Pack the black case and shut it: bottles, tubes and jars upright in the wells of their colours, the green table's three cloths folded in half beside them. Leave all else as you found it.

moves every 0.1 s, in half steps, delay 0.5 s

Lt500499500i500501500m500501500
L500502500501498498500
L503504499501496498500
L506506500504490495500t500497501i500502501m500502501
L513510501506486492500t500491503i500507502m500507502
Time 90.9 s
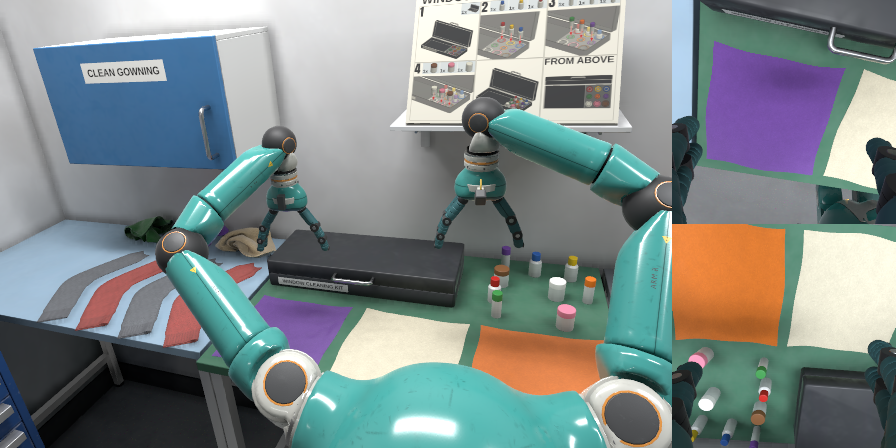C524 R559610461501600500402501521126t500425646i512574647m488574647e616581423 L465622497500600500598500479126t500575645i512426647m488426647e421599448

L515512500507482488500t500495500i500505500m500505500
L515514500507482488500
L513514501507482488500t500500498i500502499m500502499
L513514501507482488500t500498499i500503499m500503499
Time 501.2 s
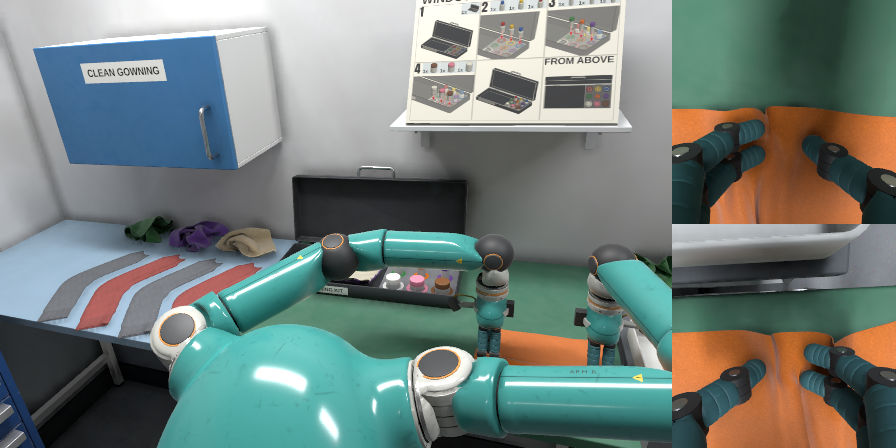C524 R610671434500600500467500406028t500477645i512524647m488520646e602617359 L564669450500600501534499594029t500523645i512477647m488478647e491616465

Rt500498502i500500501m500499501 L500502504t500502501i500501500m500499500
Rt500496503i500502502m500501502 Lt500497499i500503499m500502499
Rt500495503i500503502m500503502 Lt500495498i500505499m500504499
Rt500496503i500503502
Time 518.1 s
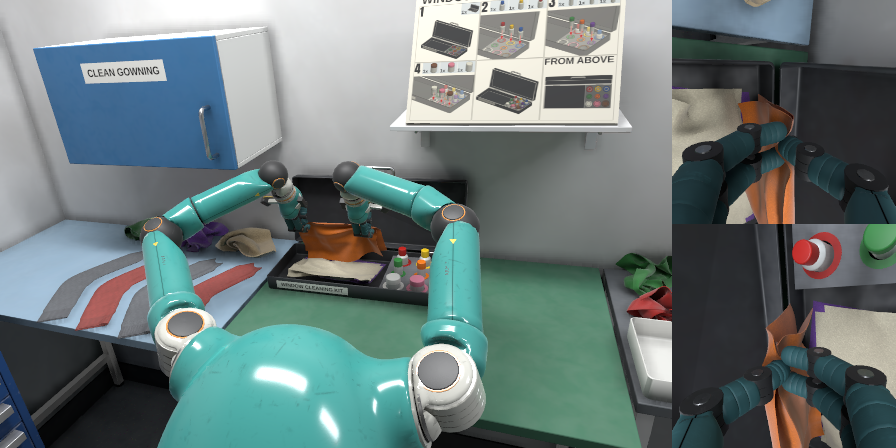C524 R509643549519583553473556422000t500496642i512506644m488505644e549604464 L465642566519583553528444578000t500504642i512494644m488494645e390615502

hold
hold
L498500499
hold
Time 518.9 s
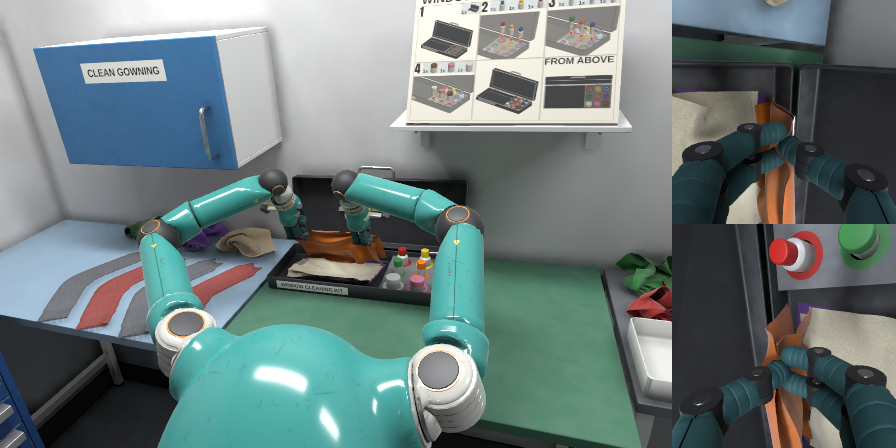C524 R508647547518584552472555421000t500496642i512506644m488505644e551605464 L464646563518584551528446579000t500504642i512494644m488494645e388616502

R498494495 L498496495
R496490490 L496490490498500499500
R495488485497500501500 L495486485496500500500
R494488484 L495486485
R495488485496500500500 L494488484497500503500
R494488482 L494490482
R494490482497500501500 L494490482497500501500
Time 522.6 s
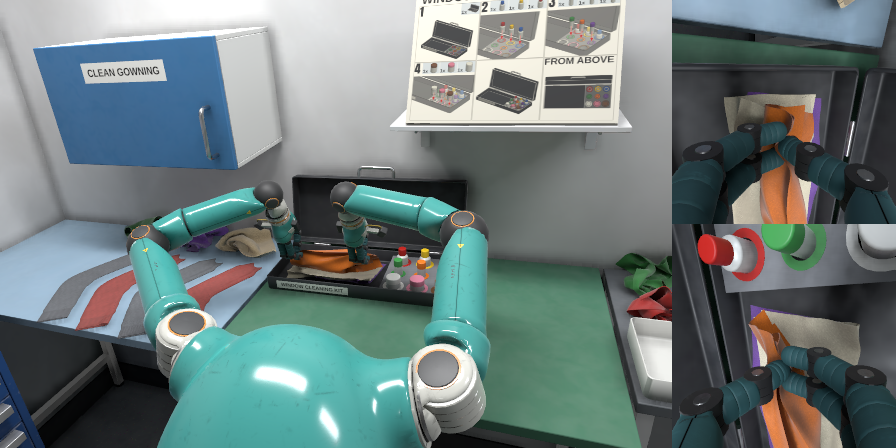C524 R504657538515589543470545416000t500496642i512506644m488505644e554609465 L459655551515590541530456585000t500504642i512494644m488494645e382618500

R499500497 L499502497
hold
R500500500 L500500500
hold
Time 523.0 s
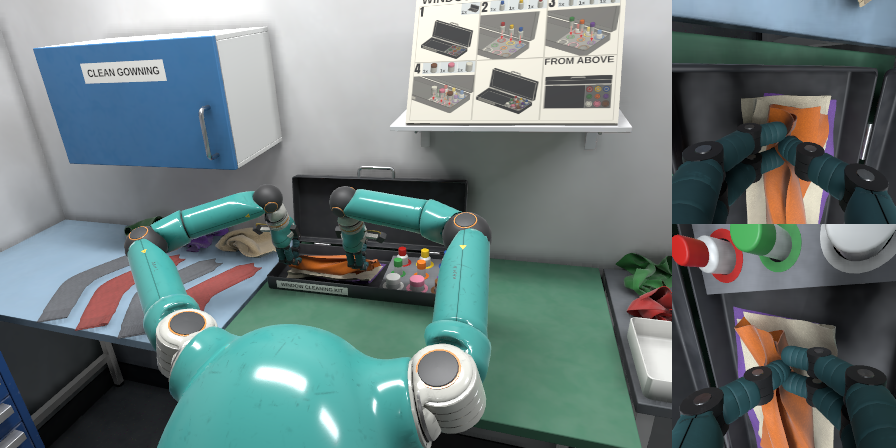C524 R504659534514590540470543415000t500496642i512506644m488505644e555610464 L458658548514591539530459586000t500504642i512494644m488494645e381619499

hold
R499500497
R498500495 L499500497
R498498490 L496502494
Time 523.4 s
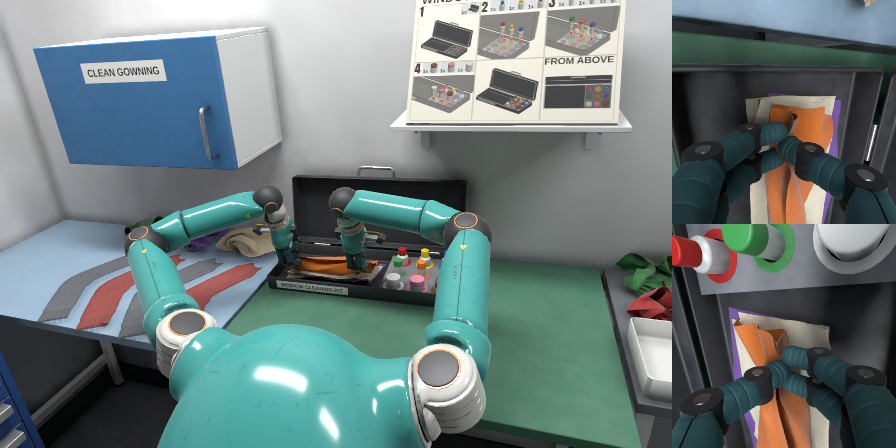C524 R503659534514591540470542414000t500496642i512506644m488505644e555610464 L458658547514591538531460586000t500504642i512494644m488494645e381619499

R495498485 L495502491
R494498482 L496502490
R496498483 L498502490
R496498483 L497502492
R495498485497500501500 L497502492
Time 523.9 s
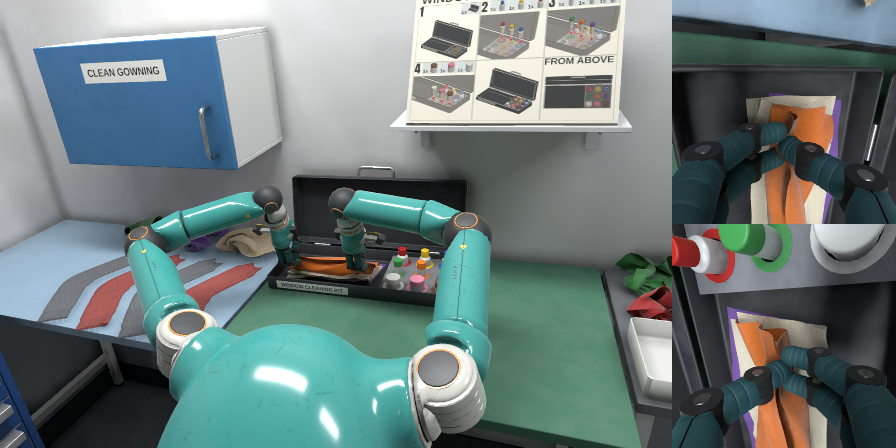C524 R503659533514591540470542414000t500496642i512506644m488505644e555610464 L458658547514591538531460586000t500504642i512494644m488494645e381619499

R495500487 L497500492
R496500490 L496500494
R497500492 L497500497
R498500495498500499500 L499500497
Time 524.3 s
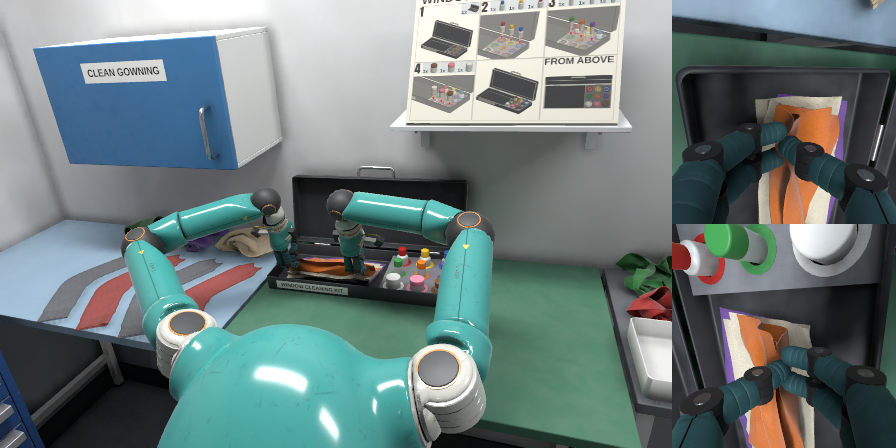C524 R502659529514591540470542414000t500496642i512506644m488505644e556609464 L457658545514591538530459586000t500504642i512494644m488494645e380619498

hold
hold
hold
hold
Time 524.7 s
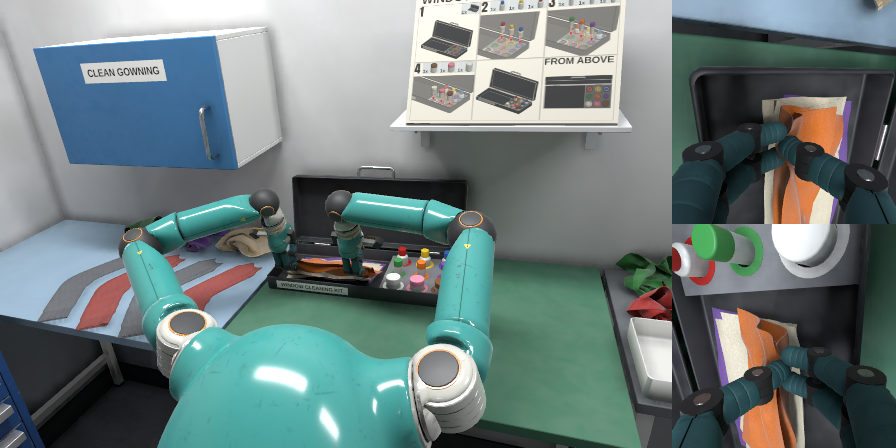C524 R501659526513591539470541414000t500496642i512506644m488505644e557608463 L456659543514591538531459586000t500504642i512494644m488494645e378619497

R500506500 L501504498
R500510500m500489495 L501508498
Rt500508496i500493497m500493497 Lt500491496i500507497m500509496
R500502500t500498501i500500501m500501501 Lt500501500i500499500m500500499
Rt500492503i500505502m500506502 Lt500508503i500495502m500495501
Rt500491503i500506502m500507502 Lt500509503i500494502m500494501
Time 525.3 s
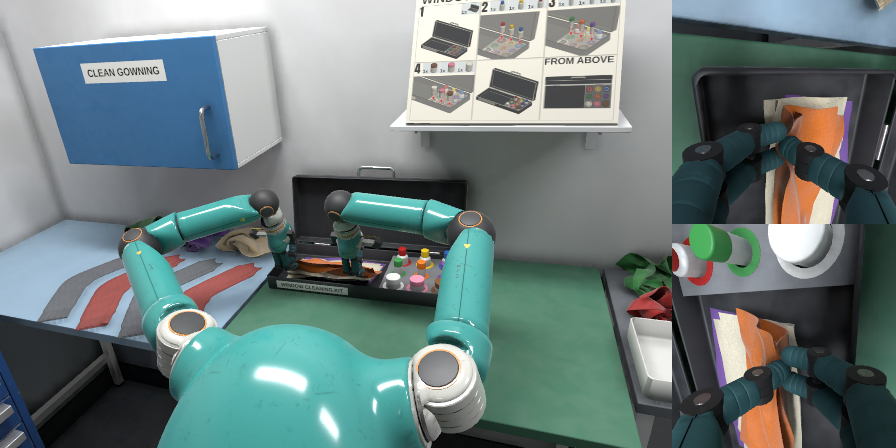C524 R501659526514591538470541414000t500496642i512506644m488505644e557609464 L456659543514591538531459586000t500504642i512494644m488494645e378619497

Rt500492503 Lt500508503i500495502m500494502
Rt500494501i500505501m500505501 Lt500506501i500495501m500495501
R499498497 L499500497
Rt500497500i500504500m500504500 Lt500503500i500496500m500496500
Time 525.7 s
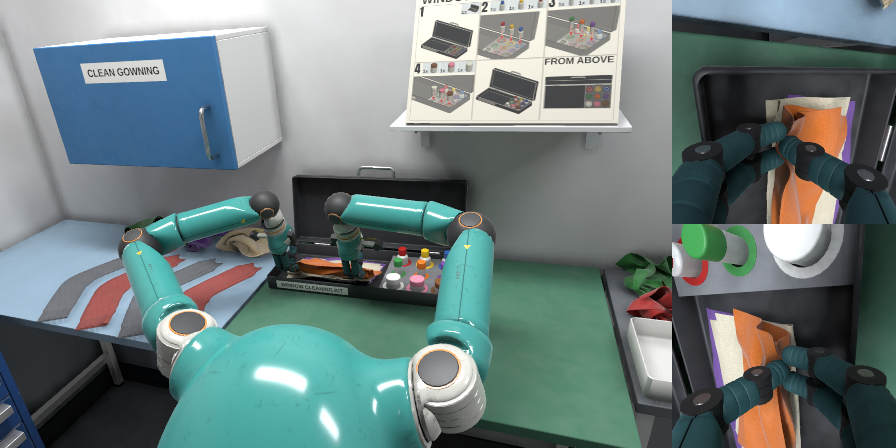C524 R501660526514591538470541414000t500493643i512507645m488507645e557609464 L456660543514591538531460586000t500506643i512492645m488493645e378619497

R499498497t500497500i500503500m500503500 L497498497t500503500i500497500
R500498496t500497500i500504500m500504500 L497498497t500503500i500496500m500496500
R498498495t500497500i500504500m500504500 L500498496t500503500m500496500
Rt500497500i500504500m500504500 L500498496t500503500i500496500m500496500
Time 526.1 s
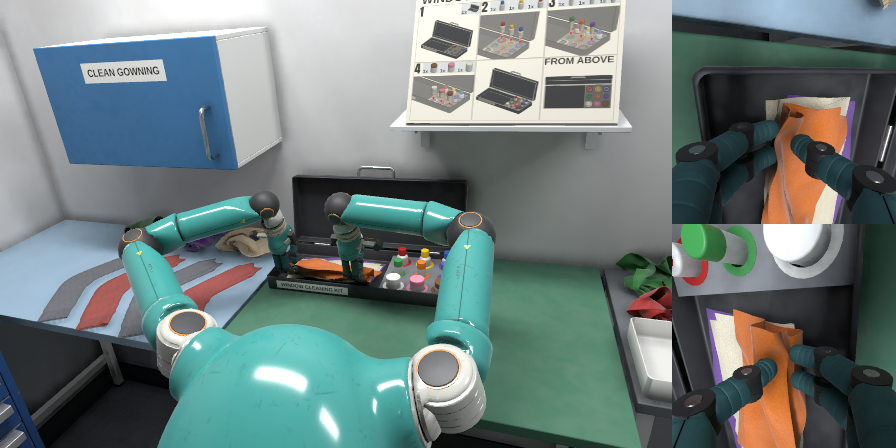C524 R501660526514591538470541414011t500485646i512513647m488513647e557609464 L456660543514591538531460586010t500515646i512487647m488487647e378619497

R499498497 L499498497
R499498497i500501500m500501500 L499498497
R499498497t500499500 Lt500501500
hold
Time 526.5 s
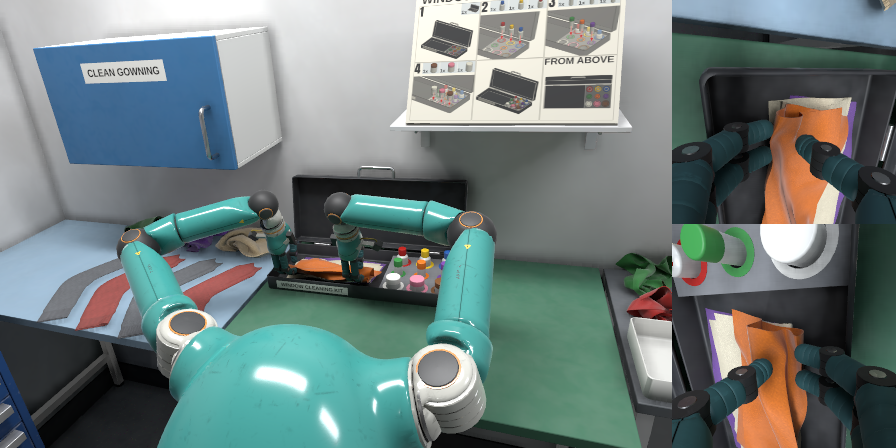C524 R500660525514591538470541414019t500481646i512518647m488518647e557609463 L456659542514591538530459586019t500519646i512482647m488482647e378619497

hold
hold
hold
R499494497i500501500m500501500e500490496 L499494497e497490497
